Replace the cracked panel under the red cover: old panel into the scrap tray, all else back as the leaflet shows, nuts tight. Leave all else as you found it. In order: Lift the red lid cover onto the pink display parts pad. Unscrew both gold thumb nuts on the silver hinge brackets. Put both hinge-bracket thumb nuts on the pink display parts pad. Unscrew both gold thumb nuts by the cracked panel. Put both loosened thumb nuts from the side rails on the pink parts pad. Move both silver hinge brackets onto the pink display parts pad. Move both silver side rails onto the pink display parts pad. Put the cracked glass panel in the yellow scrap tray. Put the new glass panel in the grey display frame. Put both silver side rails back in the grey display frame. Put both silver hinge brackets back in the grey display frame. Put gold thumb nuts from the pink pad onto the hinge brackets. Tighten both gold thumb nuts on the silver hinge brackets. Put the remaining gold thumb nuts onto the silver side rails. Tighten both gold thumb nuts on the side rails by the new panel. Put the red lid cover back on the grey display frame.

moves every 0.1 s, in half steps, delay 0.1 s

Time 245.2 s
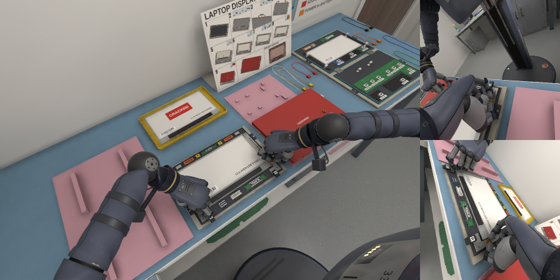C554 R543658344495600502407495537000t517535606i519556608m506544564r490541557l478541552e649614344 L486658305506600499405507531000t517465606i524444608m506455563r490459557l478459552e440603239

R498500496502538502500i502490494m500501499r500501499l500501499 L500500498498534502500i497511493r500498499l500499499
hold
Lt503490495i497509494
Ri502490495r500501499 Lt503492496i498507496
Rt502506498i501495498 Lt502496498i500504498
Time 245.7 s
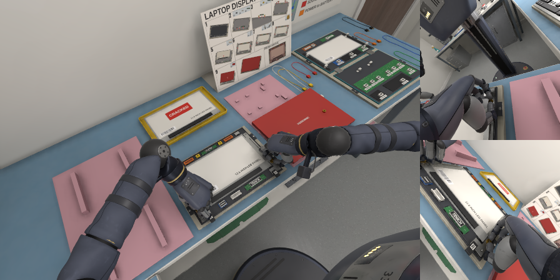C554 R543658344495600504420493560001t517535606i519556608m506545562r490542556l478542551e645623340 L486658304505600496416506553001t518465606i520444608m506455563r490457556l478458551e443603248

R498500496500502498500t500499500i500501500r500499500 L498502500500502500500t499500500i503501500
R498500496500474498500t500498500i500502500r500499501 L498500500500476500500t499501500i503499500
R496502496500430498500t500496501i500503500 L496500500502432500500t499503501i501497500e477500435
R498500498500408500500t500497500 L496498498502408500500t500504501i501497500
R498496502500410502500e512414541 L496498498500408500500t500503500i500496500m500500501r500501501l500501501
